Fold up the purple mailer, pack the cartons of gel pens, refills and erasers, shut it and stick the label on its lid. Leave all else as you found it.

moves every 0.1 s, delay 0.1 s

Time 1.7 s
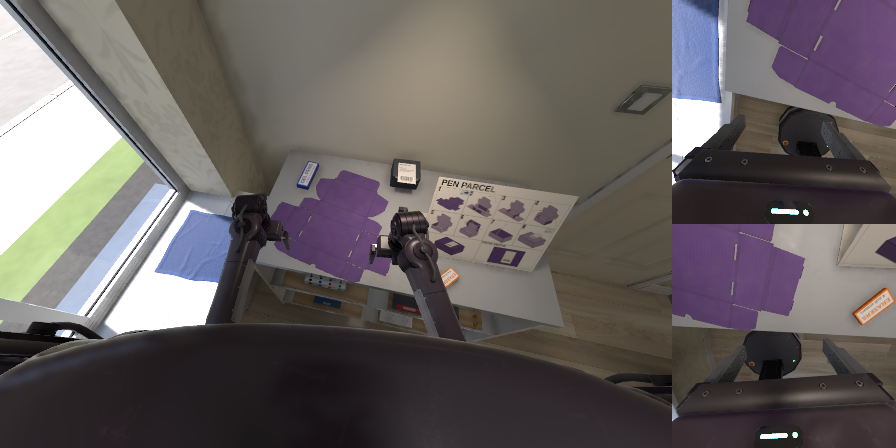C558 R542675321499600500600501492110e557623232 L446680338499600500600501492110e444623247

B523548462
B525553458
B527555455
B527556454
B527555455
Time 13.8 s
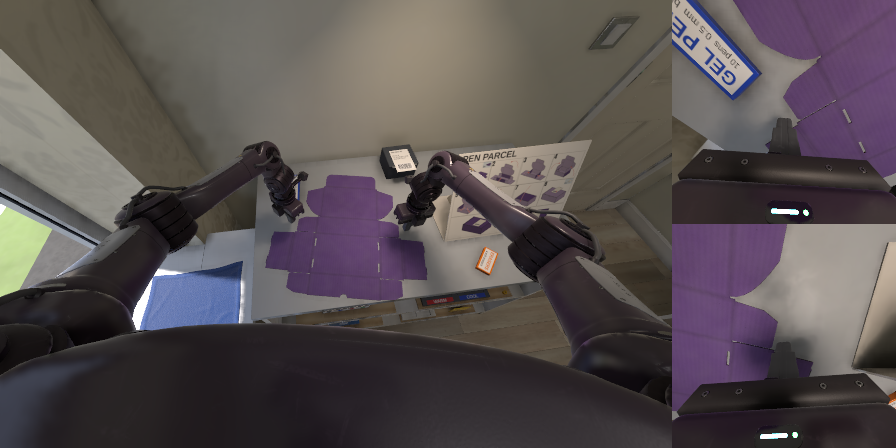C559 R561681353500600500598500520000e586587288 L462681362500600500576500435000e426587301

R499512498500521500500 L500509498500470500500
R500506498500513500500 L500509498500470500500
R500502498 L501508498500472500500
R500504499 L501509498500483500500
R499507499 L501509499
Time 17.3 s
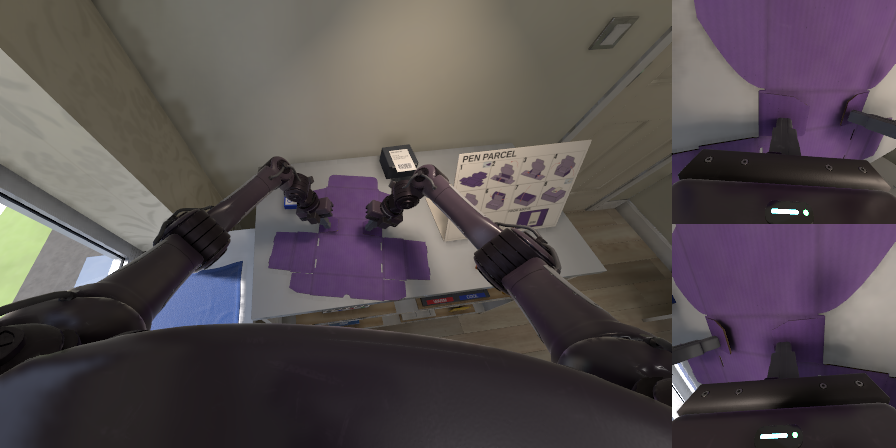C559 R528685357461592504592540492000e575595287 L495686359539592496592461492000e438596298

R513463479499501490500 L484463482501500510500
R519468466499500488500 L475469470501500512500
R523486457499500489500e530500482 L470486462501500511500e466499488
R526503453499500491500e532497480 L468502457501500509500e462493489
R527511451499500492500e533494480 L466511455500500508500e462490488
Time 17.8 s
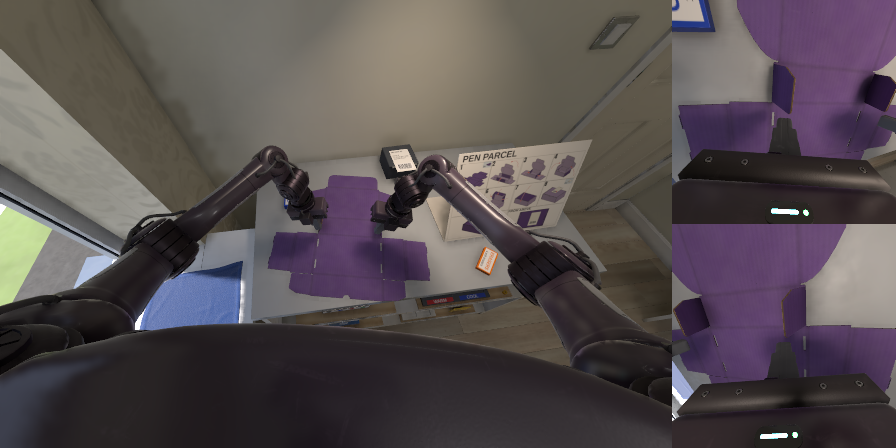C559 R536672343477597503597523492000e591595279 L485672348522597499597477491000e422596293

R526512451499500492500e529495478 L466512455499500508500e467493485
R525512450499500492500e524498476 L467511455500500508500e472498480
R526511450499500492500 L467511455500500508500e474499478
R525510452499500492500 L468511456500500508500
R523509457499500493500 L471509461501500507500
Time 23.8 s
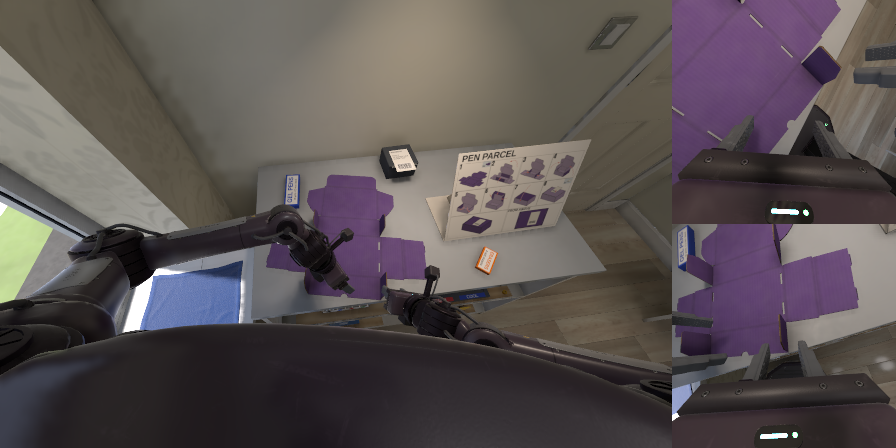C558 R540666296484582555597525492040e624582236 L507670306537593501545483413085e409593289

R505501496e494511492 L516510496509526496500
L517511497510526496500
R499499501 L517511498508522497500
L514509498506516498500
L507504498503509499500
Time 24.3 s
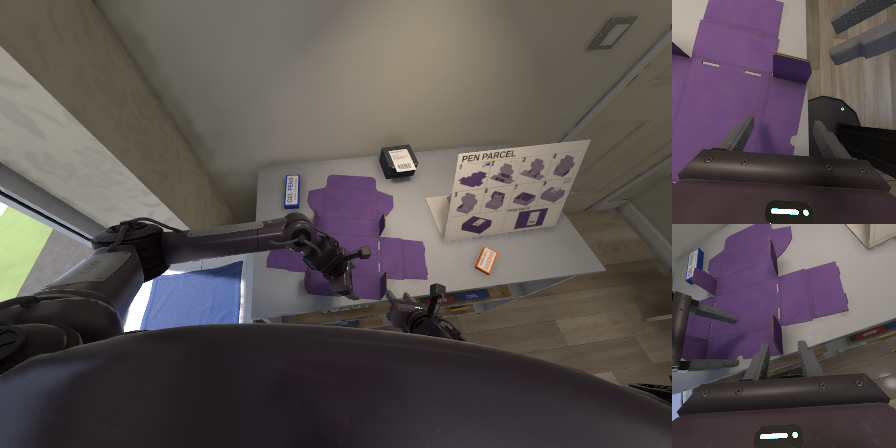C558 R542667294487575565597524492040e621587232 L516676305543590497500497400085e415594293

L501501498501503499500
hold
hold
hold
hold
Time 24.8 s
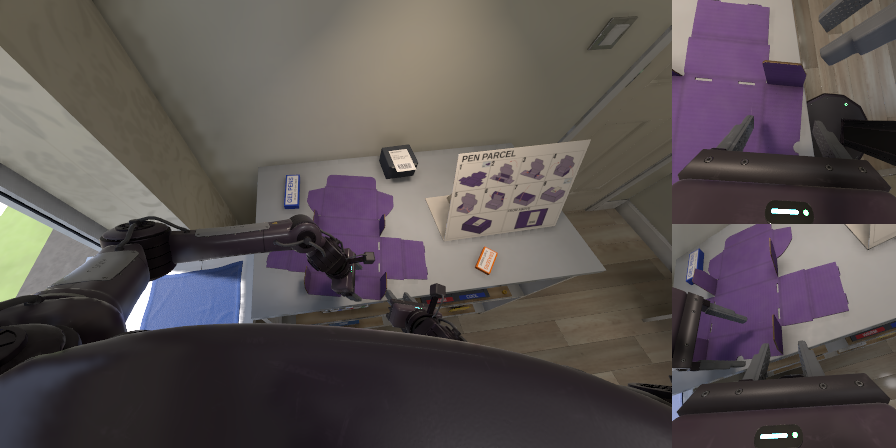C558 R542666294487575565597524492040e621587232 L518677305544590496492500400085e417594293

hold
R494513512 L498507500
R489526525 L496516500
R489529527 L496519500
R493525522500500500460 L496517501
R497514512 L497510500
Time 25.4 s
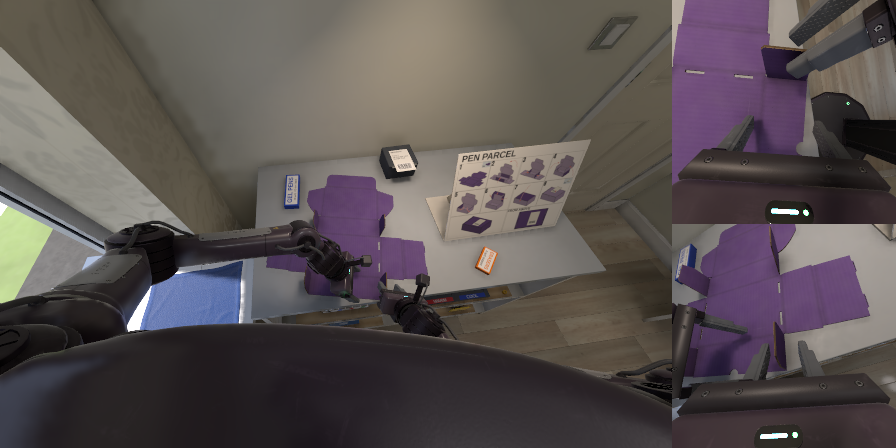C558 R538677304487574565597524492040e616594235 L517684305544590496492500400085e417596292

R499503502 L498503499
hold
hold
hold
R499500500499500500500
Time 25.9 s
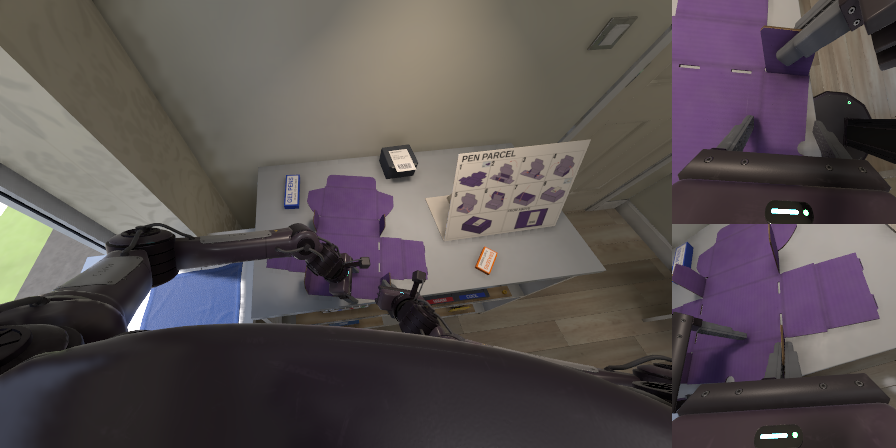C558 R538679306487574566597524492003e615596237 L516686305544590496492500400085e417597291

R498499502493500501500
R498498504486500501500
R499497505483500501500
R501497505483500501500e501496512
R501498505483500501500e496503515
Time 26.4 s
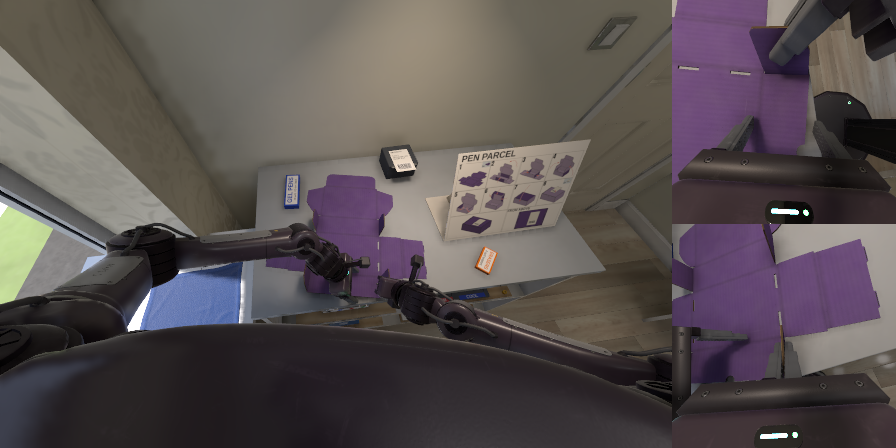C558 R538678308485586549596524487002e616593239 L516686306544590496492500400085e417597291

R501499505483500501500e490508520
R501499504483500501500e487508527
R501499504482500501500e485506532
R500501506477500502500e478505544
R500502509469501502500e469500560
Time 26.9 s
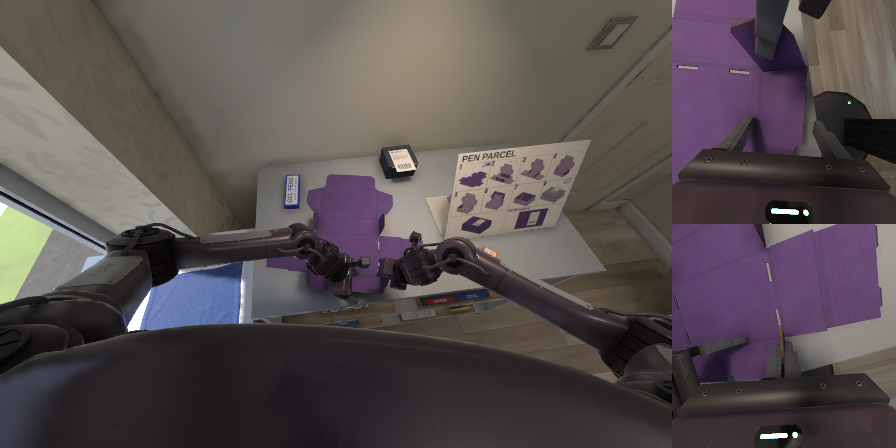C558 R539677312483596520596521481002e612595251 L516686305544590496492500400085e417597291

R500503510465501502500e462492567 L500500502
R500505510469500502500e461486559 L500500508
R500506507474500501500e460484550 L501499512
R499507504477500501500e455478549 L501499512500500500460
R500506503485501500500e465480535 L500499508500500500460
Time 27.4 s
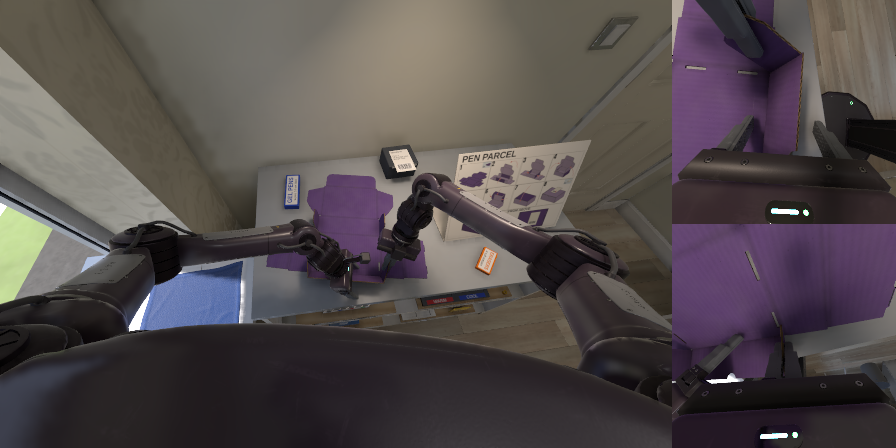C559 R539678317478591465595512471002e594590281 L517686309544590496492500400085e419596292

R501504502 L500499502500500500460
L500499499500500500460
L501499499500500500467
hold
hold
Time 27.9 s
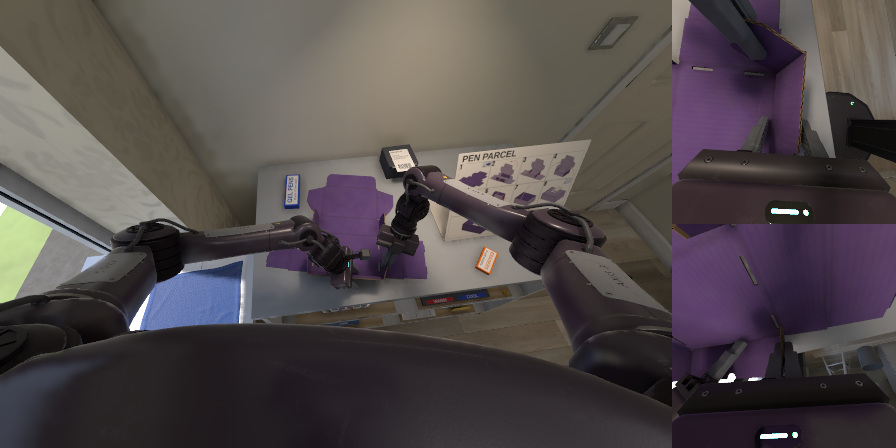C558 R539678318477587457595510469002e586584291 L517686311544590496492499400042e420596293

hold
R501503500501500499534 L500499499501500500465
hold
hold
hold
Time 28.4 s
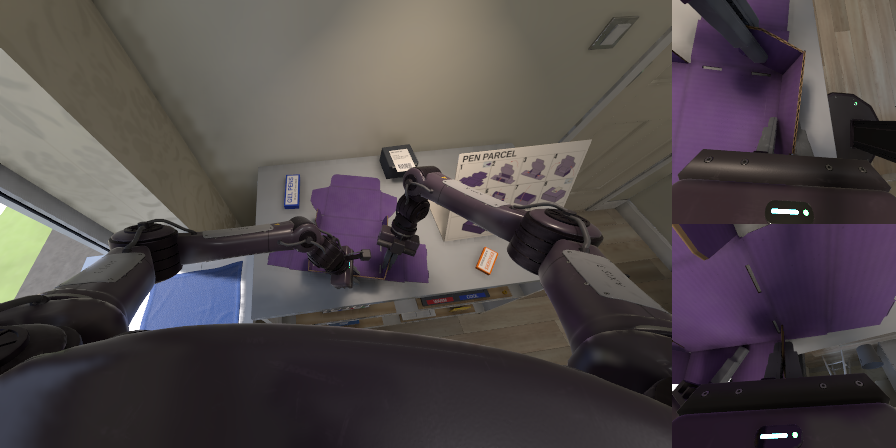C559 R540679317478587456595508468004e585584290 L518685311544590499492503400016e419596292

hold
hold
hold
hold
hold
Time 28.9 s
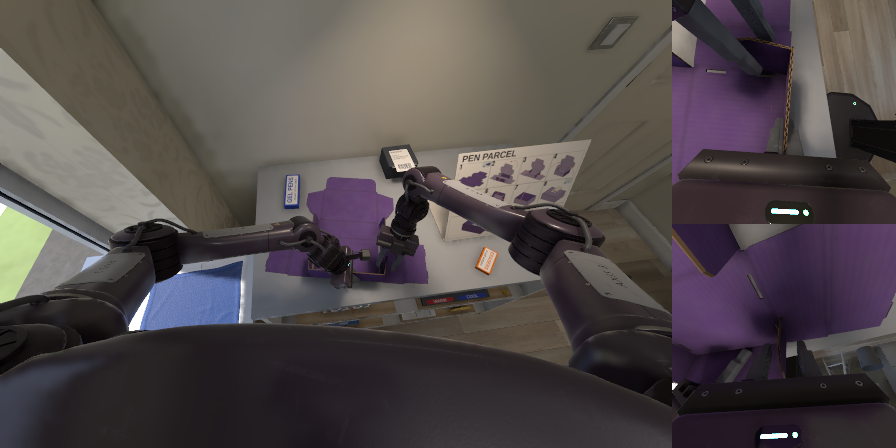C559 R539679318478587457595509469036e586584290 L517685311544590497492501400003e419596292

R501494502 L499503502
R503485506e500487508 L499503506
R505480509501498500500e501480511 L499503507
R505480510502495500540e500480510 L499503505
R503481512504486501500e493477513 L499505502
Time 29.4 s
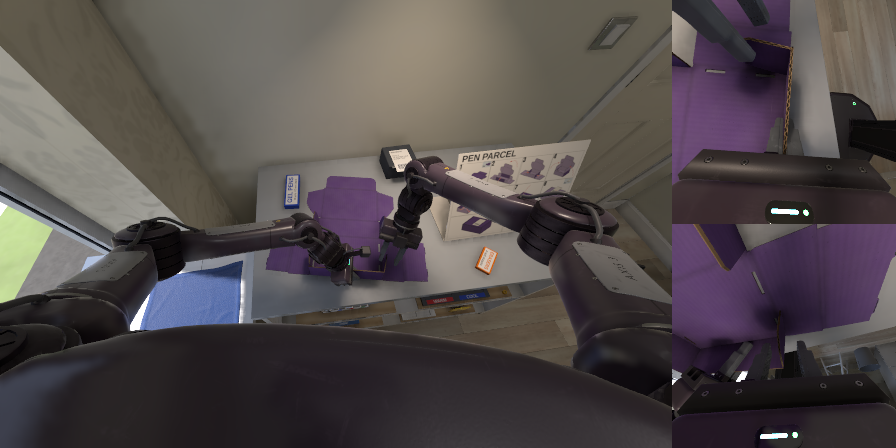C558 R541672321479588458595509472036e587580293 L518685313544590497491500400003e420596293

R502483514508476502500e489470517 L499508500
R501486517511470502500e488468516 L498509499
R502490519511468502500e485476514
R500494521511468502500
R499497522511469502500
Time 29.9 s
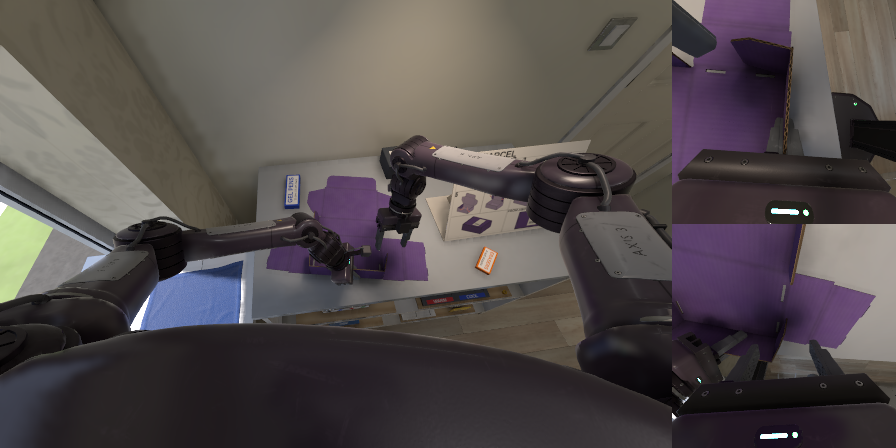C558 R542665331495594467596513523076e583565300 L518685314544590497491501400003e421596294

R499498522511469502500
R498499522511469502500
R498500522511469502500
R498500523511469502500
R499501522511469502500e499490502
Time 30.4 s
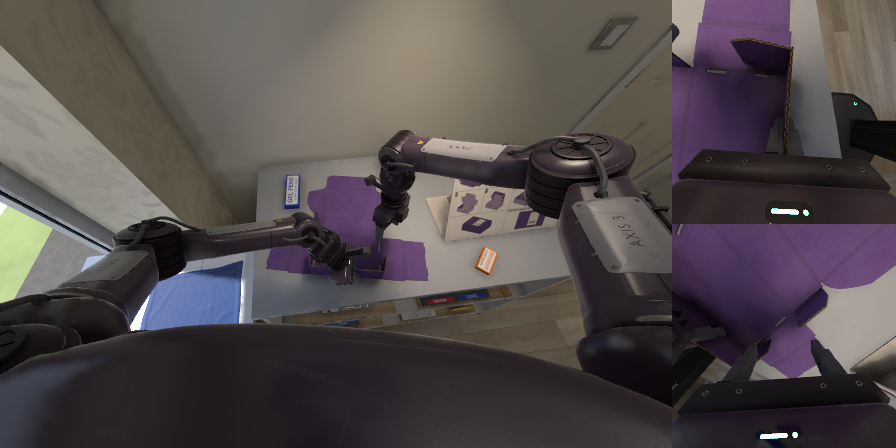C558 R541664343505599488565506576076e579559303 L518685314544590497492501400003e421596294

R499503522511469502500e500489501
R501504521511470502500
R502506520511471502500
R502505514508479501500
R501502506503490501500
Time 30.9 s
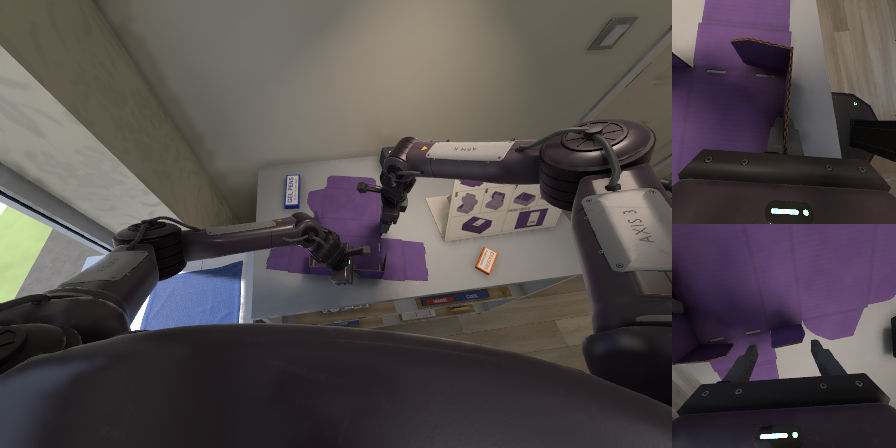C558 R541667355502599511513489599076e580555303 L518685313544590497491501400003e421596294

hold
hold
R500513499
R500527499
R500532500
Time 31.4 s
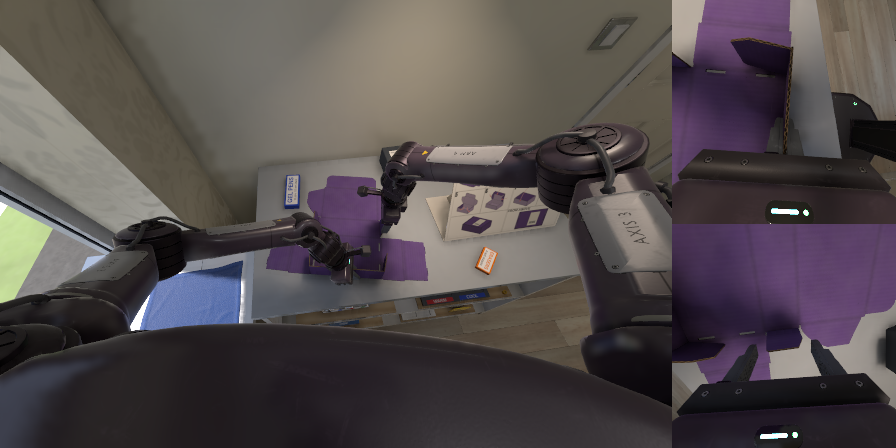C558 R541671356501599512509488599076e580556303 L518685314544590497492501400003e421596294

R500528502501500500500
R501517498
R500506494502500500500
R500499493512500499500
R499496491521499498500e529501490
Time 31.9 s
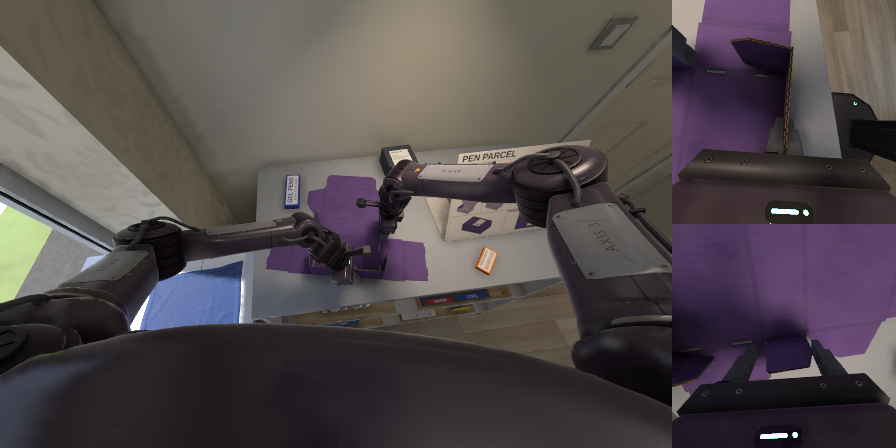C558 R541681356502599516509483598077e578564302 L518685313544590497491501400003e421596294

R499494488522500498500e529504488
R499493485519500499500e525507487
R498491478508500500500e519503490
R498488471496500501500
R497488468481499501500
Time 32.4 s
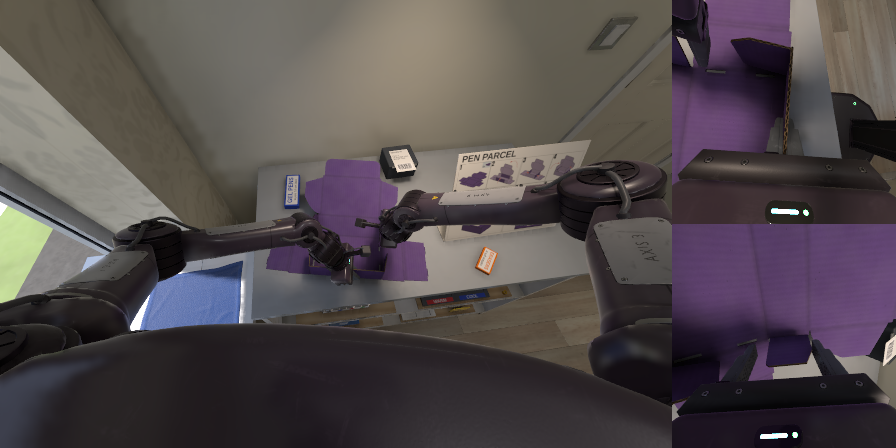C558 R541676349504589545508455589079e592565296 L518685313544590497491501400003e421596294

R497489468470499502490
R498492470471500502500
R499498471477500502500
R499505473484500501500
R499509477491500500500e493504503
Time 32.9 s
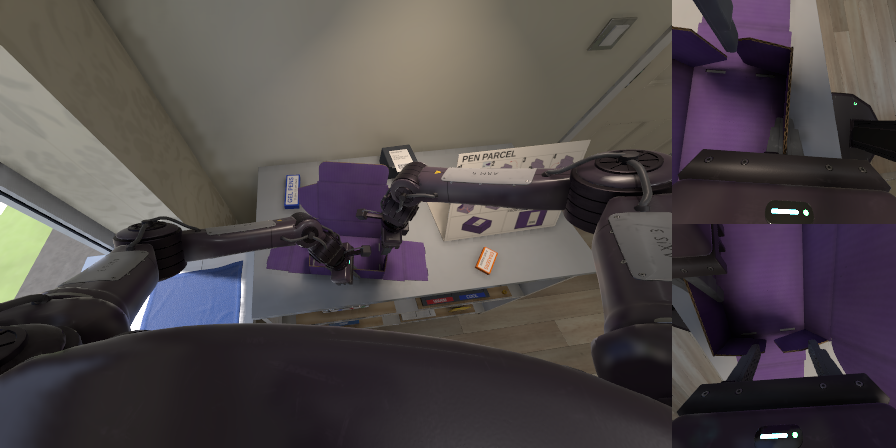C558 R539671335500600506508494599069e592561297 L518685314544590497491501400003e421596294

R499509485495500500500
hold
R499507491
hold
hold
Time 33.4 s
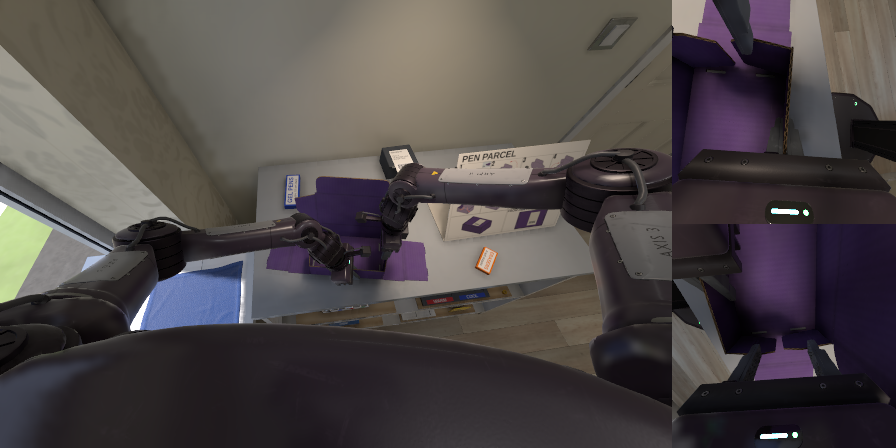C558 R539671332501600503509497600067e591561298 L518685313544590497491501400003e421596294

R500507492 L498506500
R500507493 L498503500498500501523
L498502500
hold
hold
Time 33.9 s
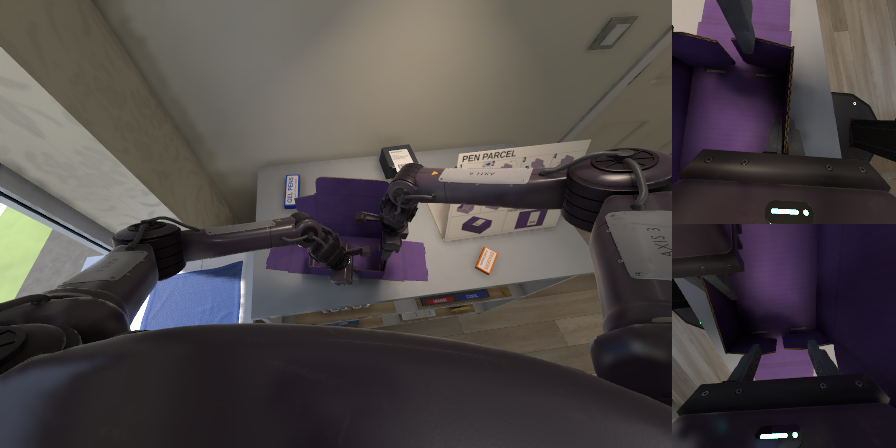C558 R539671332500600502508498600068e591561297 L517685313544590497492500400012e420596293

L500500498500500500500
hold
L498496499
L490480501
L482463502
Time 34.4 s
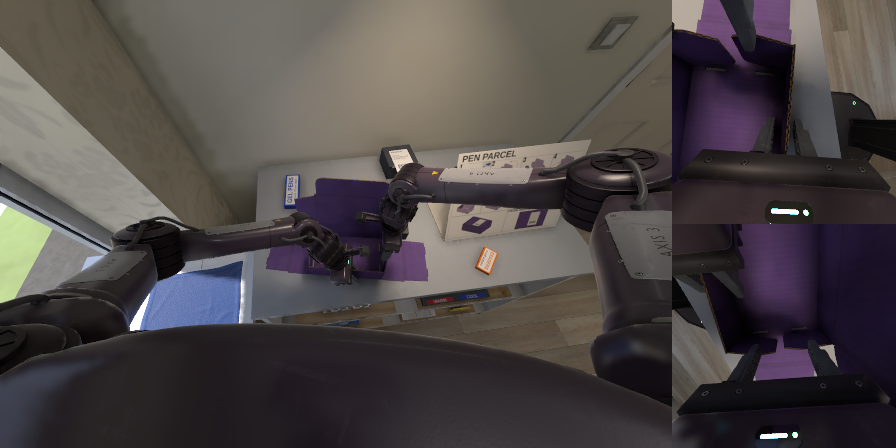C558 R539671331500600501508499600068e591561297 L516684313544590496492500400026e420596293

L477456502499497500500e474479502
L473459503498493502474e474479500
L465470507496484505500e475483495
L458482511494474507500e476487491
L455492514493469507500e478489490
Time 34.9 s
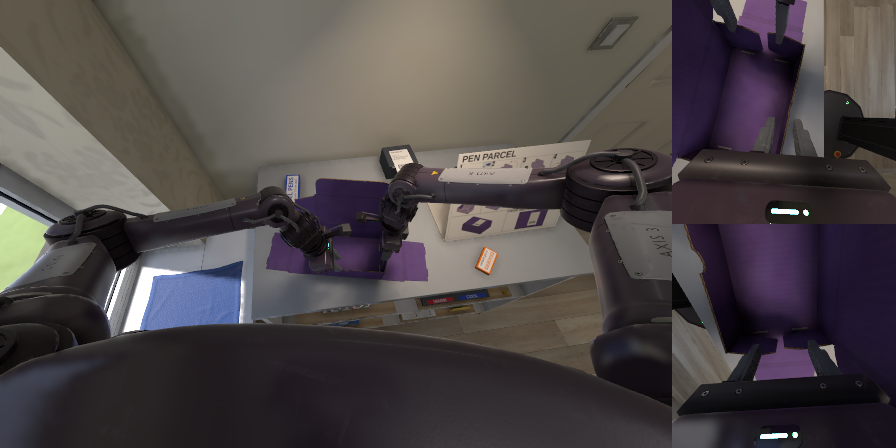C558 R539671331500600501508499600068e591561297 L500664316539592501511496401025e406586292

L453500515493468508500
L453503515494468508500
L453503515494469508500
L453503515493469508500
L452503515493469508500
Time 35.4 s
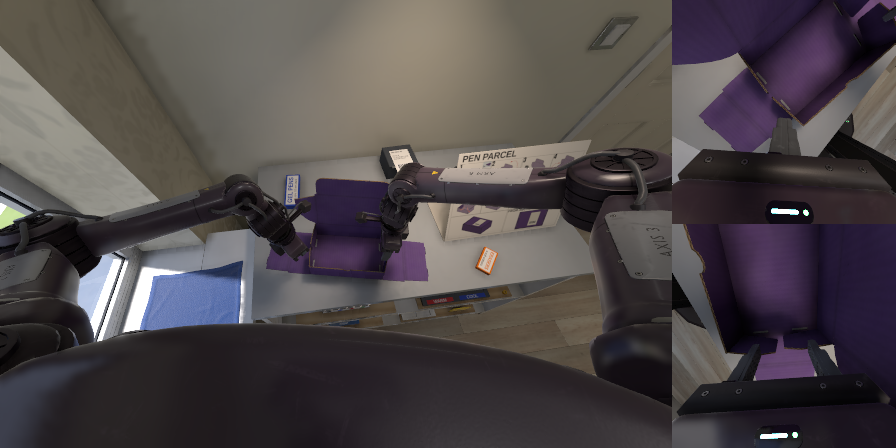C558 R539671331501600501508499600068e591561297 L474664325522597508567491426000e395581286

L452503516493468508500
L454504516493468508500
L456511515493469509500
L461520514494471508500e508503507
L471531512496481505500e509506506
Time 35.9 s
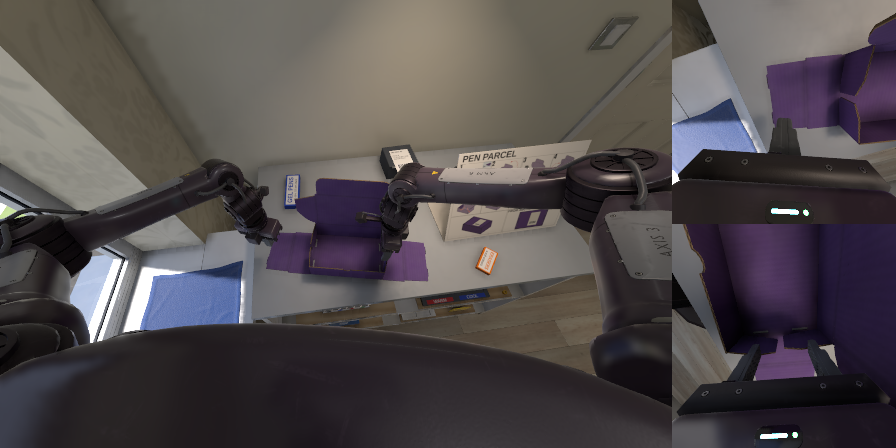C558 R539671331501600501508499600068e591561297 L448668334503600502598497479000e393579285

L482536509499492502500
L491525504500498501500
L497509501
hold
hold
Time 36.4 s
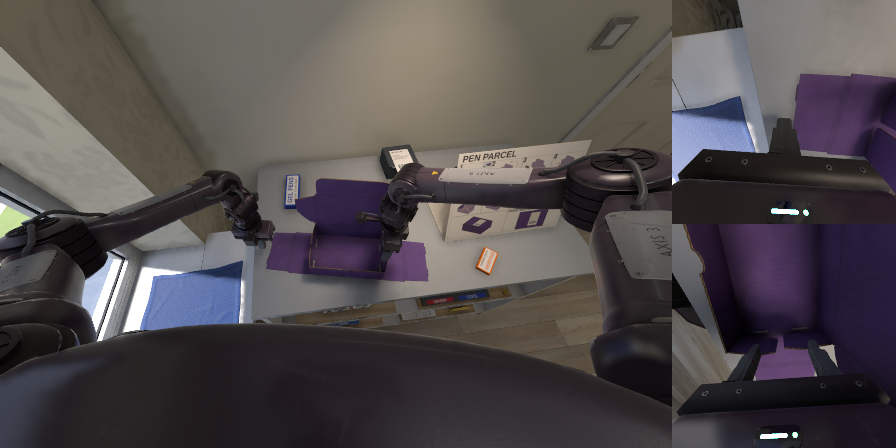C559 R539671331501600501508499600068e591561297 L441681338500600500600500492000e396582286

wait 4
L502500500
hold
L501499499
hold
L500501499
L502510499
